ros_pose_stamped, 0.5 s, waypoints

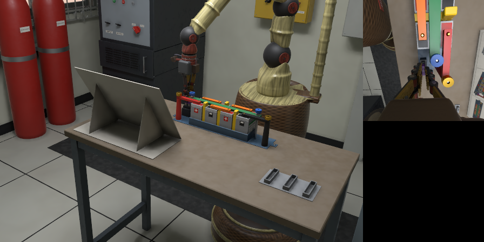R 379 -301 92, 0 -1 -100, 99 -11 0, 8. Base. Camera 1799 413 713, -80 -42 -42, -47 88 2
pose: {position: {x: 0.3795, y: -0.3010, z: 0.0916}, orientation: {x: 0.746, y: 0.666, z: -0.003, w: 0.002}}
gripper: {position: 0.0078}
base: {forward: 0.0000, left: 0.0000, turn_left: 0.000}

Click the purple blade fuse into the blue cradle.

pose: {position: {x: 0.3797, y: -0.3015, z: 0.0796}, orientation: {x: 0.745, y: 0.667, z: -0.002, w: 0.000}}
gripper: {position: 0.0000}
base: {forward: 0.0000, left: 0.0001, turn_left: 0.000}
